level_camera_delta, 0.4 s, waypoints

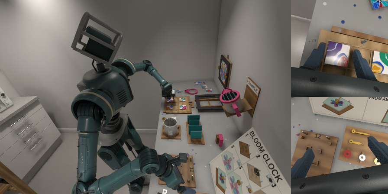R 60 589 317, 56 82 15, 25 0 -97, 110. L 103 703 1085, 11 82 56, 98 -1 -17, 56. Base. Camera 751, -9 52 85, 99 16 0

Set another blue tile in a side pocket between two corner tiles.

L500470500
